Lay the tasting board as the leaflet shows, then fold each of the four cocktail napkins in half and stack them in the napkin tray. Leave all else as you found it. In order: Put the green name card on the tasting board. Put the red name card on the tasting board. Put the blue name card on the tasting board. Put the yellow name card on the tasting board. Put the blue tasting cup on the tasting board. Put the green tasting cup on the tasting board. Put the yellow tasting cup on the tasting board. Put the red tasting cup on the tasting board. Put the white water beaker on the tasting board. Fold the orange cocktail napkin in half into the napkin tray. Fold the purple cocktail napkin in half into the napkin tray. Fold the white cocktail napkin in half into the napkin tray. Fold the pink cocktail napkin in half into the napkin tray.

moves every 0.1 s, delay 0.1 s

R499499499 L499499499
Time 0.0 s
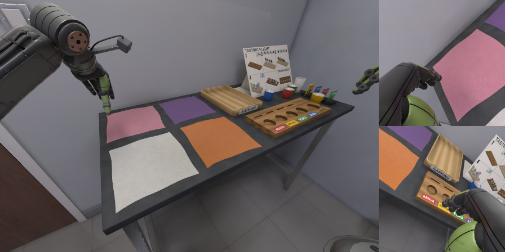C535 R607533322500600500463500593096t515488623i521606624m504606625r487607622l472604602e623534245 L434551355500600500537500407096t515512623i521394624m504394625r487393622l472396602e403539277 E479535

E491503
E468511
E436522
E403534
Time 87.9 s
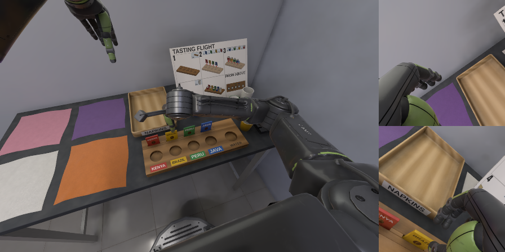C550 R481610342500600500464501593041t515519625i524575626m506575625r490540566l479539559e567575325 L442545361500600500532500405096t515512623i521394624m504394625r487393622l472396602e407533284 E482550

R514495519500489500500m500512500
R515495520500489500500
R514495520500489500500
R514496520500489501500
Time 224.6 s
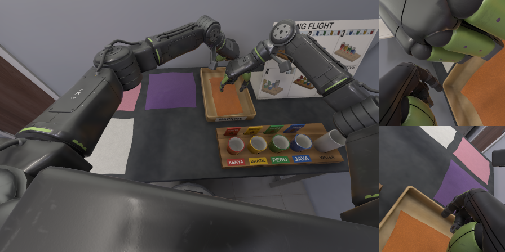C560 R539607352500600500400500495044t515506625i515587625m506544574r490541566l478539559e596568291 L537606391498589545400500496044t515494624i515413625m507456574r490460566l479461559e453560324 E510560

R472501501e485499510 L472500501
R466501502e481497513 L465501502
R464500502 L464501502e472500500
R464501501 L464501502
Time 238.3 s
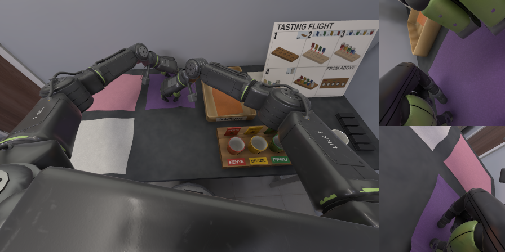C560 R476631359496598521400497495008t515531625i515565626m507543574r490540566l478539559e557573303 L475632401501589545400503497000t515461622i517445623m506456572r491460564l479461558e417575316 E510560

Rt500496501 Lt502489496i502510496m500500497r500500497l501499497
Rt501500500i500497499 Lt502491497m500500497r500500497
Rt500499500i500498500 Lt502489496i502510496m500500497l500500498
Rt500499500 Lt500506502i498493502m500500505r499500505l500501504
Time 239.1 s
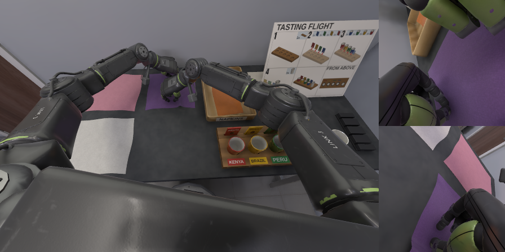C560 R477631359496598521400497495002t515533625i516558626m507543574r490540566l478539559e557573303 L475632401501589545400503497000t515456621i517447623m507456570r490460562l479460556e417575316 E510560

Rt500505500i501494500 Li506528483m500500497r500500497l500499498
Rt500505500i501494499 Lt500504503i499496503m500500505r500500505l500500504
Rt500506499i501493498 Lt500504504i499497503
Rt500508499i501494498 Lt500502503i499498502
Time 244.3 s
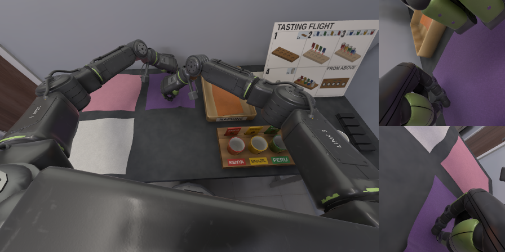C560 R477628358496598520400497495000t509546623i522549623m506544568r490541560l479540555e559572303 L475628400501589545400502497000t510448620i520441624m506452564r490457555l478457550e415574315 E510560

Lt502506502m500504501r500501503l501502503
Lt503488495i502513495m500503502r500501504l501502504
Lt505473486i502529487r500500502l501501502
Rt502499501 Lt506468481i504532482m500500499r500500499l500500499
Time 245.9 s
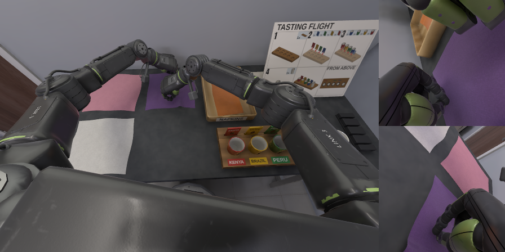C560 R477628358496598520400497495000t509546623i521549623m506544568r490541560l479540555e559572303 L475628400501589545400502497000t508445618i517447622m506455566r490458559l479459553e415574315 E510560

Lt507488493i505509496m500500497l500499498
Lt505498499i502493505m500499498r500499498l500499498
Ri501501501 Lt504506502i501486506m500499498r500499498l500499498
Lt502512504i498483506m501500498r500499498
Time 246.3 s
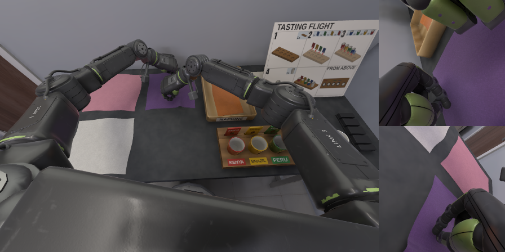C560 R477628358496598520400497495000t509546623i521549623m506544568r490541560l479540555e559572303 L475628400501589545400502497000t510444617i521448622m506453564r490457556l478458551e415574315 E510560

Lm501502500r500500501l500500501
Rt502499500 Li499492503m500503502r500501503l501501503
Lt502492497i501510497m500502504r500502504l501501504
Rt502499500 Lt504476489i503526489
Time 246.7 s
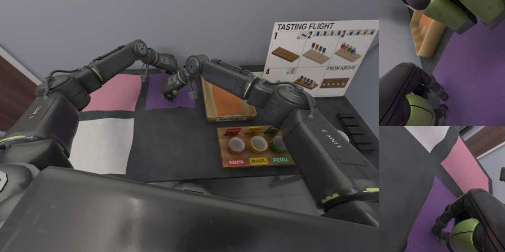C560 R477628358496598520400497495000t510546623i521549623m506544568r490541560l479540555e559572303 L475628400501589545400502497000t512453620i519437626m506456565r490458558l478459553e415574315 E510560

Ri499500500 Lt506468482i505533481m500500501r499500500l501500500
Lt505477486i499522487m500500497r500499498l500499498
Lt502492496i499498501m500499498
Lt504499501i501491505m500499498r500499498l500499498
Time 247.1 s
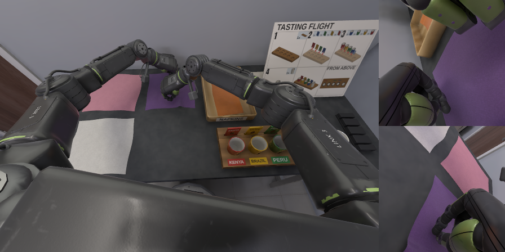C560 R477628358496598520400497495000t509545623i521549623m506544568r490541560l479540555e559572303 L475628400501589545400502497000t509440615i519459616m506453565r490458557l478458552e415574315 E510560

Lt504506505i500484507m500499498r500499498l500499498
Lt501514508i498479507m500499498r500499498
Lt500515507i498480506m500502499
Lt501513505i499484505m500504501r500501502l501501502
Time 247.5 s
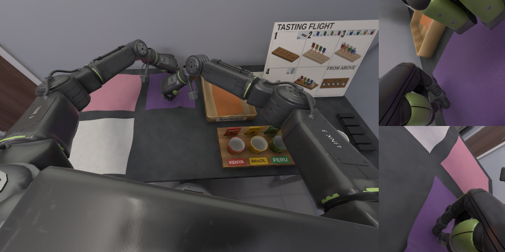C560 R477628358496598520400497495000t509545623i521549623m506544568r490541560l479540555e559572303 L475628400501589545400502497000t509446620i519444622m506451564r490457555l478457550e415574315 E510560

Li500490503m501505502r500501503l501502503
Lt503492496i502509497m500503503r500502504l501502504
Lt504476488i503525490m500501501r500501502l500501502
Lt506468480i504532483m500500499r499500500l500500499
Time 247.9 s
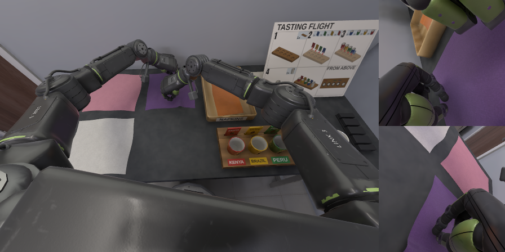C560 R477628358496598520400497495000t509545623i521549623m506544568r490541560l479540555e559572303 L475628400501589545400502497000t512447619i524444622m506456567r490459559l479460554e415574315 E510560

Lt505476485i499522488m500500497r500499498
Lt502491495i499499501m500499498r500499497l500499498
Lt504499501i501492505m500499498l500499498
Lt504505504i500485506r500499498l500499498
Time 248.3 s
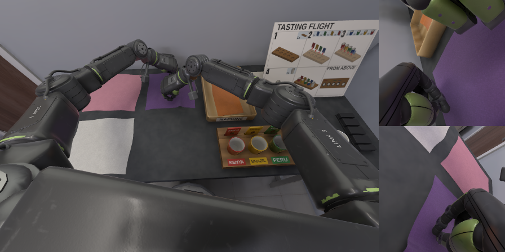C560 R477628358496598520400497495000t509545623i521549623m506544568r490541560l479540555e559572303 L475628400501589545400502497000t511440616i520456617m506452565r490458557l478459551e415574315 E510560

Ri501501500 Lt501514507i498480506m500499498r500499498l500499498
Lt500515507i498481506m501502499l500499500
Lt501514506i500483506m501504501r500501502l501501502
Lm501505502r500501503l501502503
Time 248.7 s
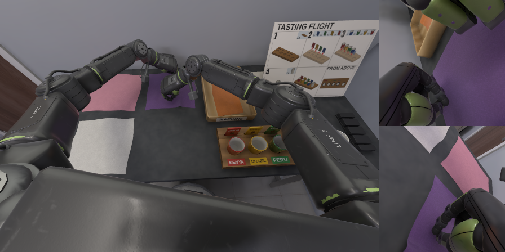C560 R477628358496598520400497495000t510545623i521549623m506544568r490541560l479540555e559572303 L475628400501589545400502497000t510452622i519438623m506453565r490457555l478458551e415574315 E510560

Lt502499500i500501500m500503502r500501504l501502503
Lt503482492i501518494m500501502l501501502
Lt506469482i504531486m499500500l500500501
Lt506470481i504528485m500500498r499500499l500499499
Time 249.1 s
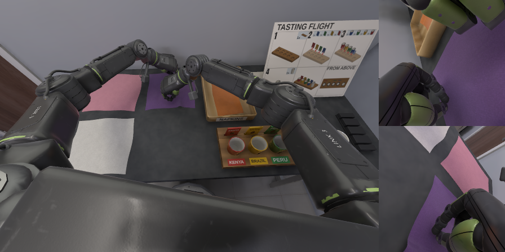C560 R477628358496598520400497495000t510545623i521549623m506544568r490541560l479540555e559572303 L475628400501589545400502497000t510448621i518443622m506455567r490458559l479460554e415574315 E510560

Lt507473482m500500497r499499498l500499498
Ri499500501 Lt508483489i505511494m500500498r500499497
Lt506493496i503497502m500499498l500499498
Lt504502502i501489506m500499498r500499498l500499498
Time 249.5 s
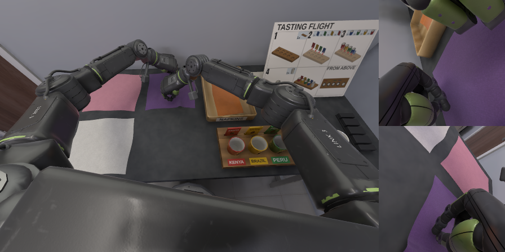C560 R477628358496598520400497495000t510545623i521549624m506544568r490541560l479540555e559572303 L475628400501589545400502497000t512440615i523456616m506453564r490457557l478459552e415574315 E510560

Lt500513506i497480508m500499498r500499498l500499498
Lt499514506i496482506m500502499
Lt500513505i498486504m501504500r500501501l501501502
Li499491503m501504503r500501503l501501503
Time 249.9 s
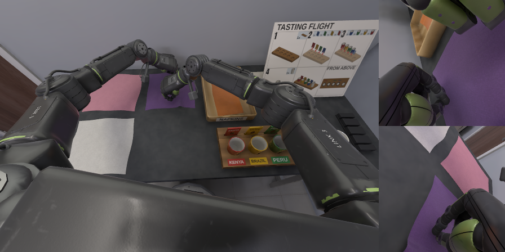C560 R477628358496598520400497495000t509545623i520549624m506544568r490541560l479540555e559572303 L475628400501589545400502497000t511452621i519437624m506454563r490457555l478458550e415574315 E510560

Lt502495498i501506498m500502504r500502504l501502504
Lt504479490i503522492
Lt506467481i504533483m499500500r499500500l500500501
Lt505473483i501526485m500500498r499499498l500499499
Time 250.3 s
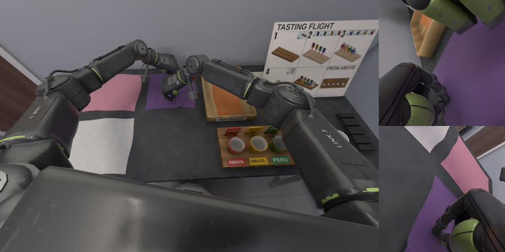C560 R477628358496598520400497495000t509545623i520549624m506544568r490541560l479540555e559572303 L475628400501589545400502497000t512442617i522452619m506455566r490459559l479460554e415574315 E510560

Lt504487492i500508496m500500498r500499497l500499498
Lt505495498i502497503m501499498l500499498
Lt503502501i500490506r500499498l500499498
Lt500511505i497482507m500499498r500499498l500499498
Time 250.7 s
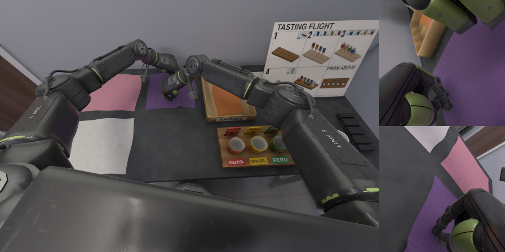C560 R477628358496598520400497495000t509545623i520549624m506544568r490541560l479540555e559572303 L475628400501589545400502497000t512441616i522452620m506452565r490457556l478458551e415574315 E510560

Lt500513506i497483506m500501498
Lt501512505m500503500r500500501l501501501
Lm500504502r500501503l501501503
Lt502496498i501506498m500503503r500501504l501502504
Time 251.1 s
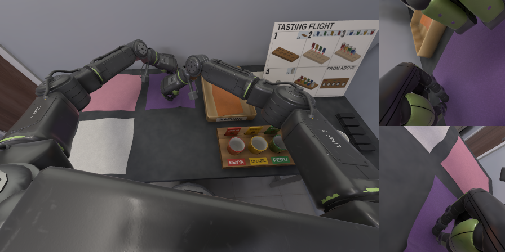C560 R477628358496598520400497495000t509545623i521549624m506544568r490541560l479540555e559572303 L475628400501589545400502497000t512453621i519436626m506455565r490457557l478459551e415574315 E510560

Lt504479490i503522491r500501503
Ri501501500 Lt506468481i505533482m501500500r499500500l501500500
Rt502497501i501503500m500500501r500500501 L500498499499500500500t504478487i501525486m500499500r499500500l500499500
R501498498499500500500t502484503i500514503m500499503r500500502l500500502 L500497499496500500500t502507501i499500500m500501503r500500502l500500502
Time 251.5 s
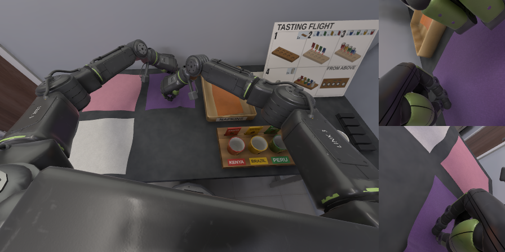C560 R477628359496598520400497495000t510544623i521549623m506544568r490541560l479540555e559572303 L475628400501589545400502497000t509442616i519455617m506454565r490458559l479459553e416574315 E510560

R501497497497500500500t501471502i499527503m500500505r500498504l501498503 L501496499493500500500t500534507i500472509m500501505r501502504l500501504
R500496497496500500500t501470501i498530501m500500506l500498503 L501495500491500500500t499541506i500464509m500503506r500501503
R501496498496500500500t501481499i498520499m500500504r500499503l500499503 L501495500490500500500t500538505i500467507m500501506r500500502
R501496497496500500500t502492499i498509499r500500502 L501495500489500500500t503521501i499486501r500500502l500500502
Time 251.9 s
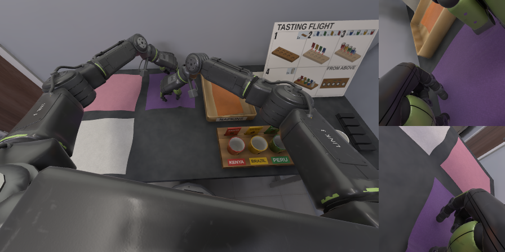C560 R477627358496599515400497495033t512514625i520580626m506544574r490540564l479538558e557571303 L475627400501595533400502496024t508479623i519423627m506457572r490459563l478460557e422572318 E510560

R501496497496500500500t502498499i497502499 L501495500489500499500t504509501i498496500r500500502
R500496497496500500500i497499500 L501495500489500499500t504503501r500500502
R501496497496500500500t501500500 L501495500490500500500i498500499r500500502l501500501
R501496497496500500500 L501496499493500500500
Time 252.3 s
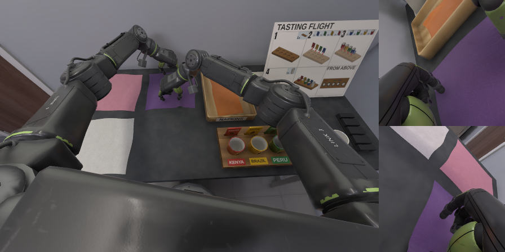C560 R477626357496600509400497495035t513512624i516581625m506543574r490540566l478539559e555571303 L475626401502599516400503496035t513488624i517419627m506457574r490459565l478460559e436567323 E510560

R501497498497500499500t501501500 L501497497496500500500t501499500
Ri499499500 L500498495498500501500
R501498498499500500500t501501500 L499498495
Lt502500501i499500500
